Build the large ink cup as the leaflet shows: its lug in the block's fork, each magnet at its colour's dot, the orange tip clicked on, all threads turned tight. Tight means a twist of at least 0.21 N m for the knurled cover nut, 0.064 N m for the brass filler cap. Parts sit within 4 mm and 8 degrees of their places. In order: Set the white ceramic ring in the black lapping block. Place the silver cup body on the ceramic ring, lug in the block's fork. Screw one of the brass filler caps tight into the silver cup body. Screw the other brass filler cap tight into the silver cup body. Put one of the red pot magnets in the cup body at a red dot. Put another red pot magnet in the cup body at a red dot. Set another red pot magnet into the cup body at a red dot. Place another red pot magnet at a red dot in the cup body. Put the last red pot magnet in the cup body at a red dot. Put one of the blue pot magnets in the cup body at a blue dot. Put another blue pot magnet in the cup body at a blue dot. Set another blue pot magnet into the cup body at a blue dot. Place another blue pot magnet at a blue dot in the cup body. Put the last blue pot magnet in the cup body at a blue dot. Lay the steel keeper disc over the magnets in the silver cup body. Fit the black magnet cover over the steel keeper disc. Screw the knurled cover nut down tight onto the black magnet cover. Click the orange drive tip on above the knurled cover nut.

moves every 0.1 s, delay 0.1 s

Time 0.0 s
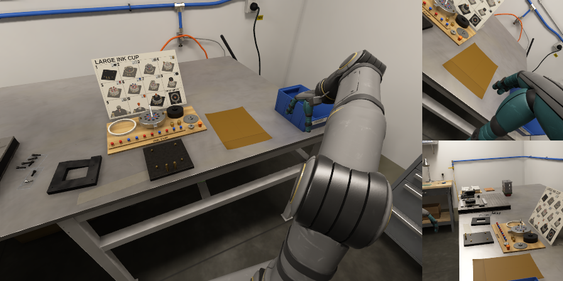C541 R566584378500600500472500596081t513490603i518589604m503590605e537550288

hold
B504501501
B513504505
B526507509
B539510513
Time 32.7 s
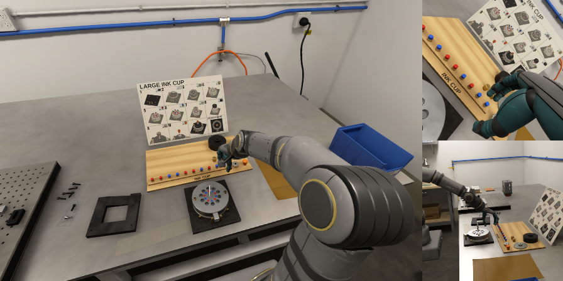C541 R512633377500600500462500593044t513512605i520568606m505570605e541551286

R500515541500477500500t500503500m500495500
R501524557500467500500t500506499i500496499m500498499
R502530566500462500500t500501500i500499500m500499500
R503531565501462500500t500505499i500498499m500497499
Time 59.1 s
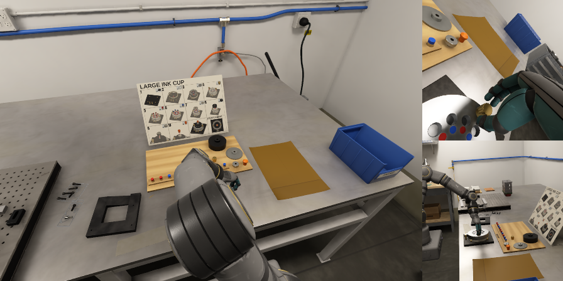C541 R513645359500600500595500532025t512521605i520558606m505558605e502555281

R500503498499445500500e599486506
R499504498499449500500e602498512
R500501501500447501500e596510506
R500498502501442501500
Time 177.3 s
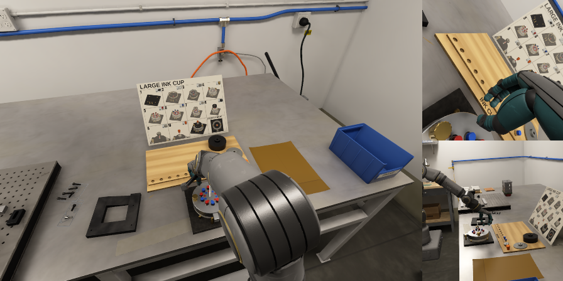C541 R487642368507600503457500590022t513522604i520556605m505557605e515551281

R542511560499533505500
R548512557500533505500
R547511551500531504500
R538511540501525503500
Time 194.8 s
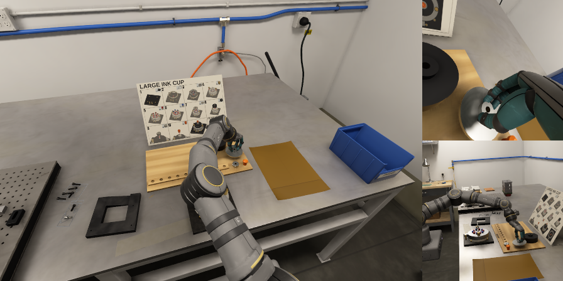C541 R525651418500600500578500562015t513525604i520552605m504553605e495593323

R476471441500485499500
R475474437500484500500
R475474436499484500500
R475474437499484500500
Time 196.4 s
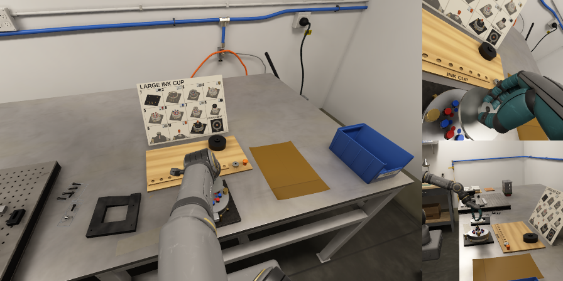C541 R499628355500600500531500595014t513525604i520552605m504553605e499559254

hold
hold
hold
R500500502
hold
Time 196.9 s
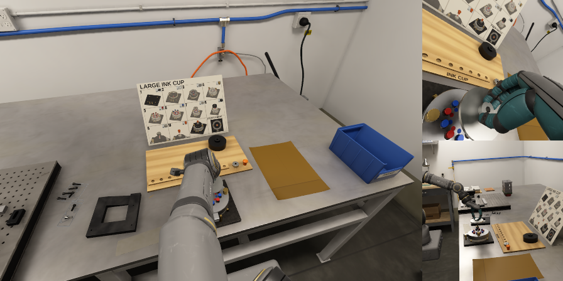C541 R499628355500600500531500595014t512525604i520551605m504553605e499559254

hold
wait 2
R501501501
R501503501
R501505501
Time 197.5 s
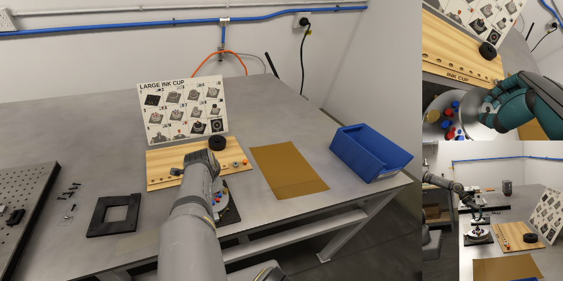C541 R499628355500600500531500595014t512525604i520551605m504553605e498559255

R500506501
R500506501
R500505501
hold
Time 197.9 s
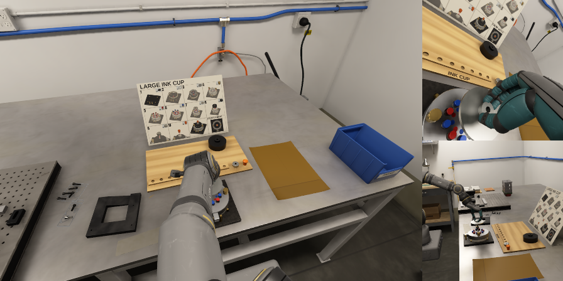C541 R499630355500600500531500595014t512525604i520551605m504553605e498559255

hold
hold
R501503500
R501508500
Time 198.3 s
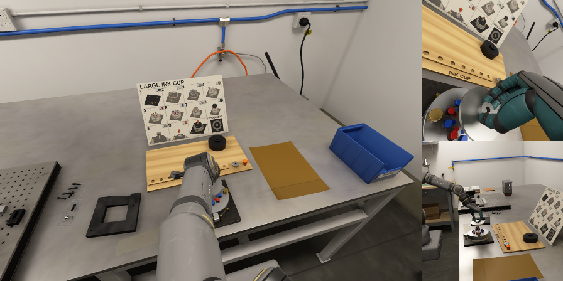C541 R499631355500600500531500595014t512525604i520551605m504553605e498559256

R501516501
R501521501
R501524501
R501522500
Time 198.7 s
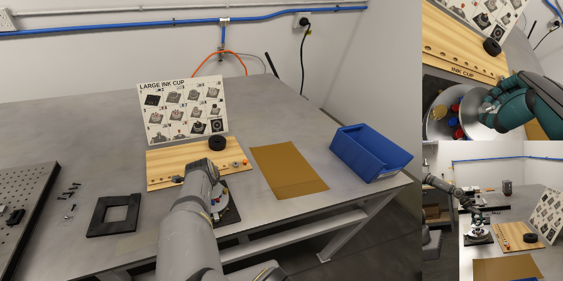C541 R499637355500600500531500595014t512525604i520551605m504553605e497559258

R501517500
R501511500t501517494i499491497m501490495
R501505501t500506498i500497499m500496498
Rt500499500i500501500m500501500
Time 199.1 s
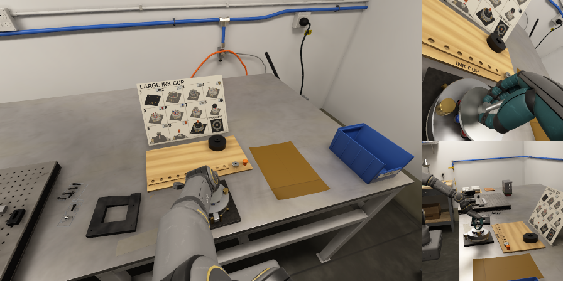C541 R499643355500600500531500595015t512525604i520551605m504553605e496559260

Rt500499500i499502500m499501500
Rt500499500i499502500m500502500
Rt500499500i500502500m500502500
Rt500495500i500506500m500506500
Rt501493500i500507500m501506500
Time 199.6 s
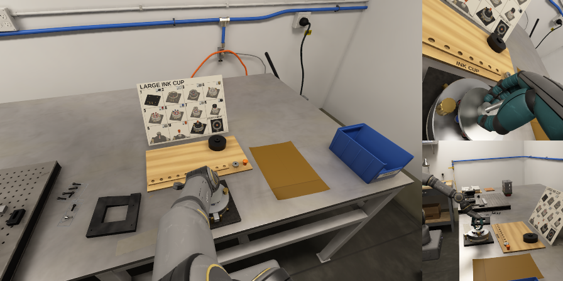C541 R499643355500600500531500595021t512522604i520555605m504556605e496559261

Rt501495500
Rt501498500
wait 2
R500494501
R500489501
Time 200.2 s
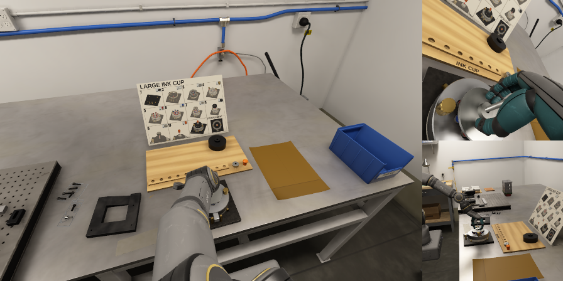C541 R499643355500600500531500595032t513517604i520561605m505562605e496559261

R501490501e510495498
Rm501500500e517489503
Re523486508
Re525486510
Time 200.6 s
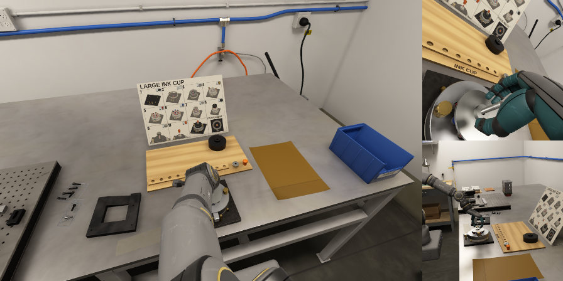C541 R499640355500600500531500595032t513517604i520561605m505562605e499557260

Re525487511
Re526487512
R500499501t500499500i500502500m500502500e526488512
R500488503500499500500t500498500i500503500e526491507
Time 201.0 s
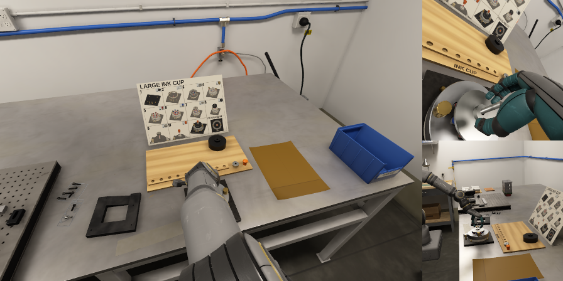C541 R499640355500600500531500595032t513517604i520561605m506562605e507553264

R501473507e523494499
R503462518500498500500e520495503
R505459532500497500500e520494517
R507468548500496500500e532493542
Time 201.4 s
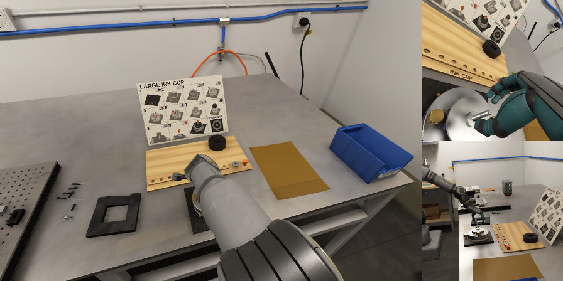C541 R499633358500600500530500595036t512515604i520564605m506564605e516550266

R509479560500495500500e553498566
R510488569500494500500e563509579
R511493573501494501500e556522579
R510497574501494500500e539531572
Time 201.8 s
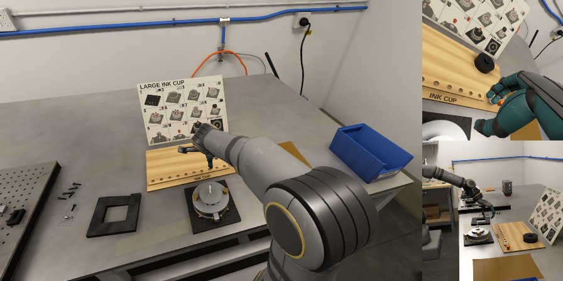C541 R501624376500600499525501597037t512515604i520564605m506564605e531549285

R510499574501494500500e524536565
R510499573501493500500e513540560
R509499573501493500500e504545556
R509504571502493500500
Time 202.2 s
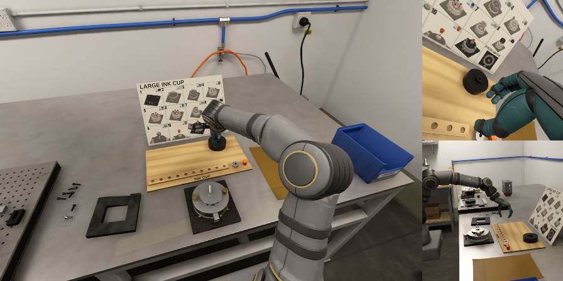C541 R505623402500600499517501598037t512515604i520564605m506564605e542561310

R509511569502494500500
R508524560501494500500
R506536549501495500500
R503545534
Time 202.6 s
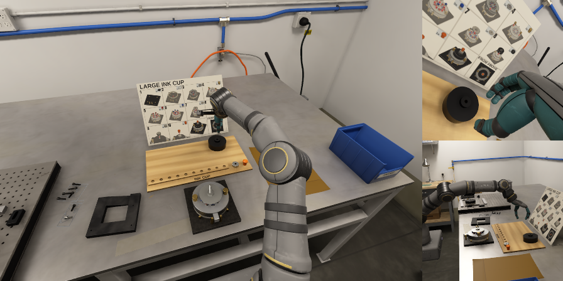C541 R508626426500600499510501599037t512515604i520564605m506564605e538580327

R501547521502498500500
R500540510
R499529504
R499516501
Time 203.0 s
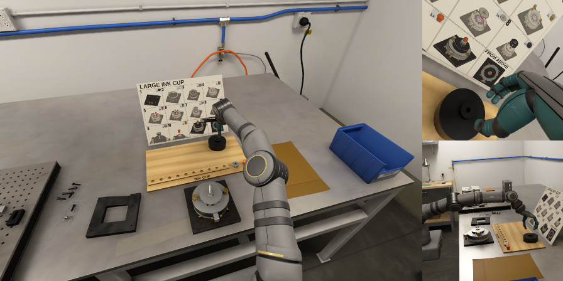C541 R509642435500600499507501600037t512515604i520564605m506564605e533593334

hold
hold
hold
hold
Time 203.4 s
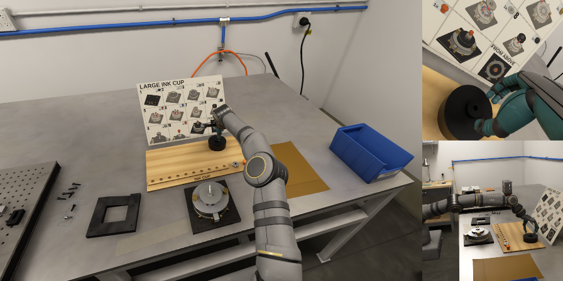C541 R509646435500600500507500600037t512515604i520564605m506564605e534594334

hold
hold
R500499499
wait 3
R498502500
R496505500
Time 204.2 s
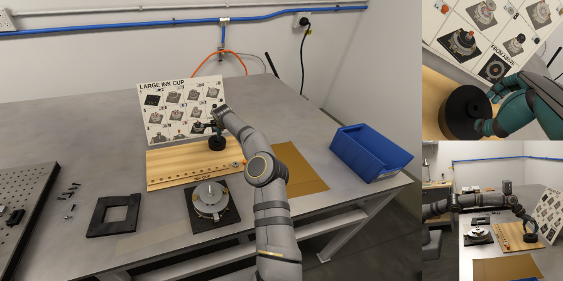C541 R509646435500600500507500600037t512515604i520564605m506564605e534594334

R494509501
R494511501t500503500i500498500m500497500
R496511501t500505500i500496500m500495500
R498509500i500496500m500495500
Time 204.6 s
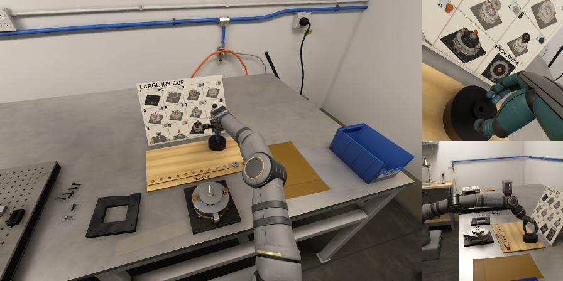C541 R507649435500600500507500600036t513515604i520564605m506563605e533595335

R499506500t500504500i500496500m500495500
Rt500503500i500496500m500495500
Rt500503500i500496500m500494500
Rt500501500i500496500m500499499
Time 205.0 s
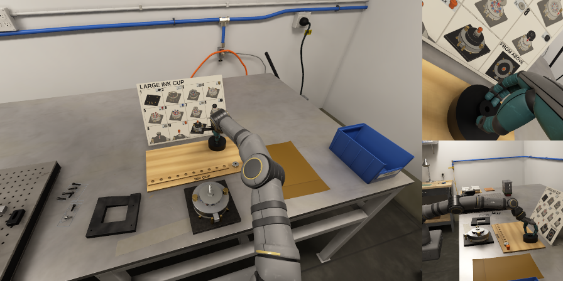C541 R506651435500600500507500600025t513520604i520559605m506557606e532596335

Rt500499500i500496500m500500499
Ri500496500
Rt500504500i500499500m499497500
Rt501515497i499496499m499493498
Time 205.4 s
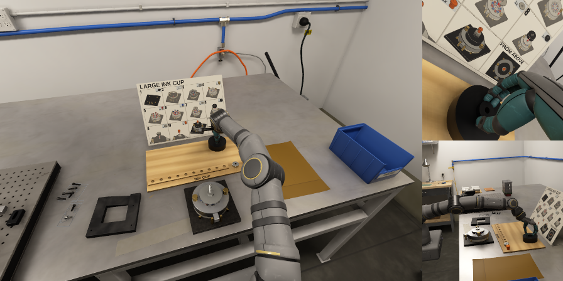C541 R506651435500600500507500600024t512519604i520555605m506556605e532596335

Rt502519495i499494498m499492497
R501499500m500492497
R500493499t501517495i499491498m500490497
R500486496i499491497m500489496
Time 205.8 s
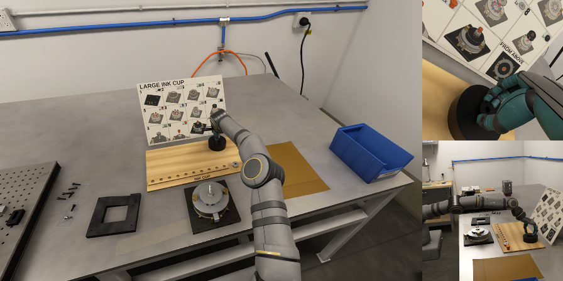C541 R506651435500600500507500600020t513523604i520554605m505555605e532596335

R498480483500501500500t501518495e515474490
R497477466t501519494e524457480
R495474448500502500500t501520493m499489495e526442468
R494472435500503500500t501523492i498491497m499488495e521437458
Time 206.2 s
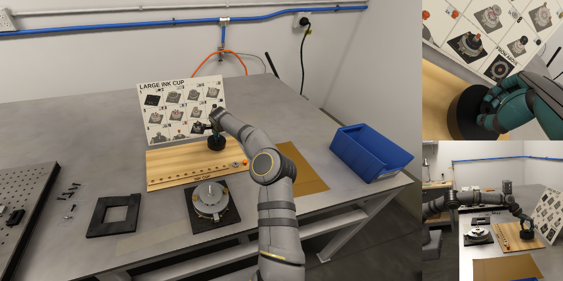C541 R505645428500600501508499600019t513522604i520553605m505555605e536589332

R494471429499504500500t501524492i498490497m500487495
R494471427499504500500
R494472427499504500500
R494472427498504500500m499487494
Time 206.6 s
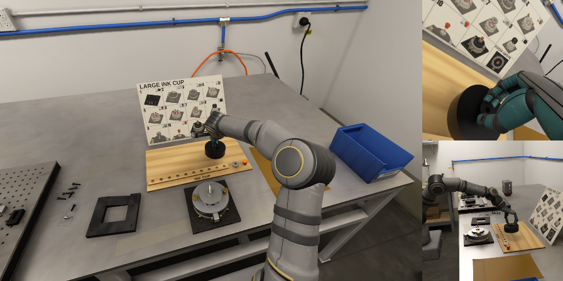C541 R503635404500600502512499599019t513523604i520553605m506555606e542567316

R494471428498504500500
R494471429498504500500
R494477436498504499500
R495483444498504499500
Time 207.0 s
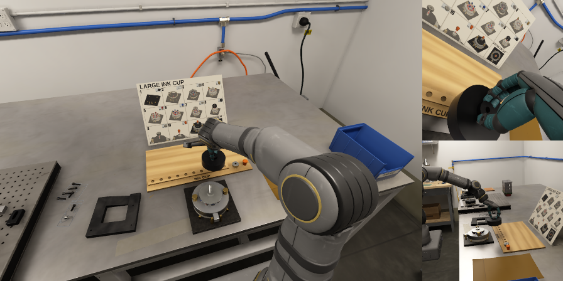C541 R501624379499600501516499599019t513523604i520553605m506555605e535551291

R495484451499503499500
R494485453500503500500
R494490455500502501500
R496501468
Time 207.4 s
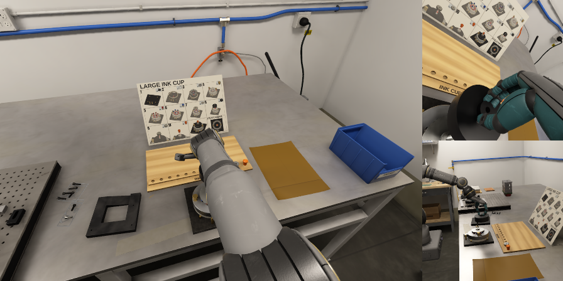C541 R500619361501600501521499598019t513523604i520553605m506555605e515550264

R498509483
R500509495
hold
hold
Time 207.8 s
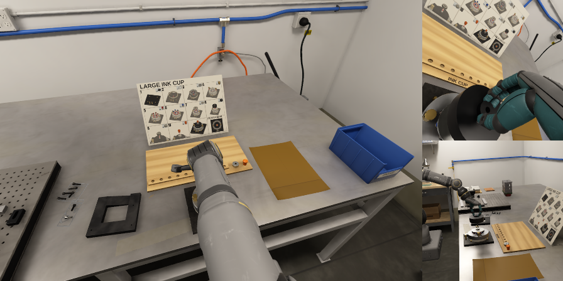C541 R499622355500600500521500598019t513523604i520553605m506555605e512553255

hold
hold
hold
R501500502
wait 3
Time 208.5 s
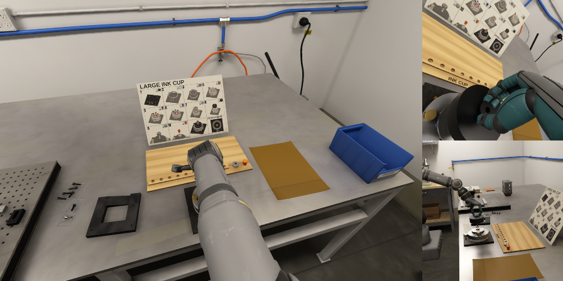C541 R499622355500600500521500598019t513523604i520553605m506555605e513553255

R500505501
R500510502
R500516502
R501518502
R501517501
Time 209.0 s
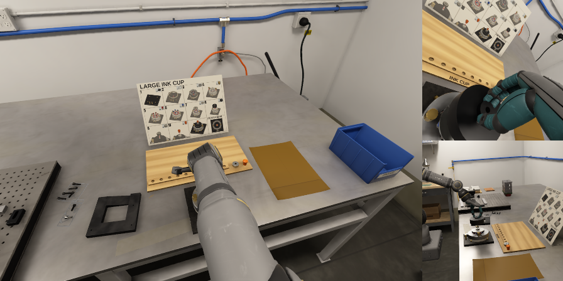C541 R499625355500600500521500598019t513523604i520553605m506555605e512552257

R501515501
R500512501
R500509501
R500505501
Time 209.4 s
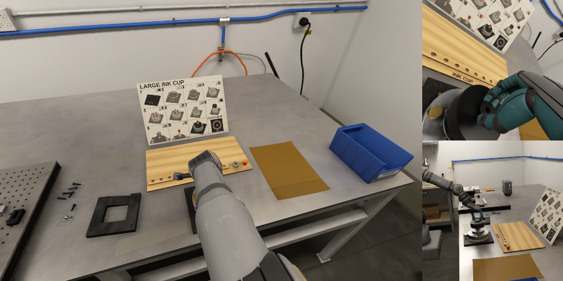C541 R499631356500600500521500598019t513523604i520553605m506555605e512552259

R501502501
hold
hold
hold
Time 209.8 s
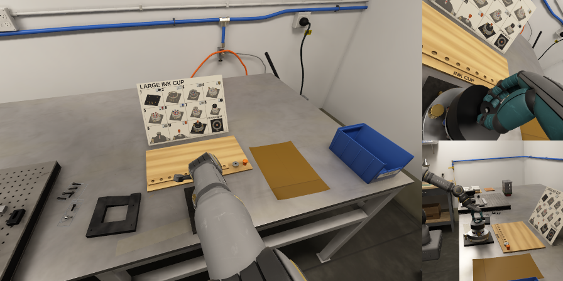C541 R499632356500600500521500598019t513523604i520553605m506555605e511552260

R500504500
R500509500
R501516501
R501520501
R501518501
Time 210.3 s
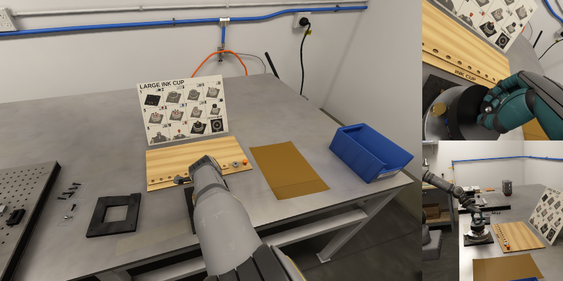C541 R499635355500600500521500598019t513523604i520553605m506555605e511552261

R500513501t500518495i499493498m499489496
Rt500506499i500497500m500496499
Rt500499500i500501500m500501500
Ri500501500m500501500
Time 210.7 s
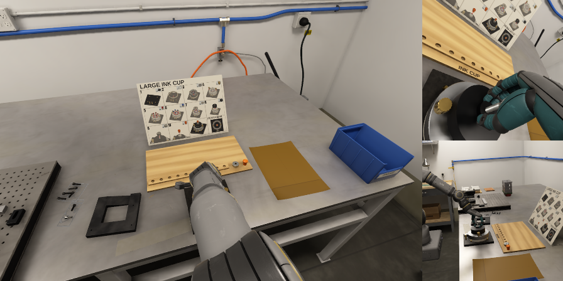C541 R499640356500600500521500598020t513522605i520553605m505555606e509552264

Rt500499500i500502500m500502500
Rt500498500i500502500m500502500
Rt500495500i500506500m500506500
Rt500494500i500508500m500507500
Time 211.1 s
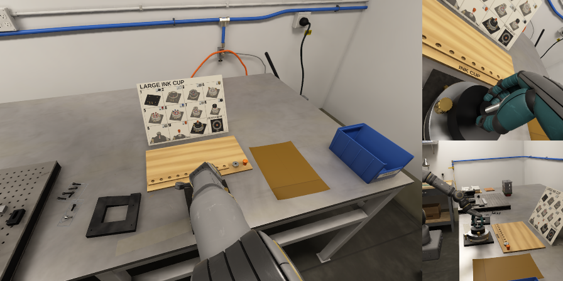C541 R499640356500600500521500598024t513520605i520556606m505557606e509552264

Rt500496500
hold
hold
hold
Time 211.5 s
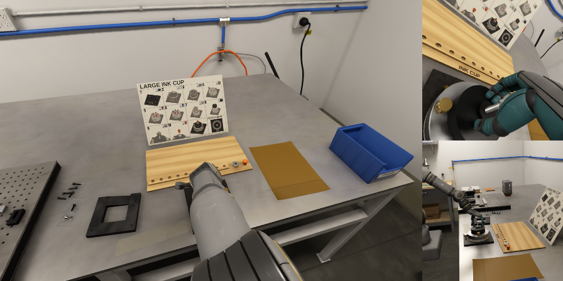C541 R499640356500600500521500598037t513515605i520564606m505564606e509552264

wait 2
R501494501
R501485502t500499500i500501500m500501500
R503471506500496500500
R507462512500490500500
R515470525500478500500
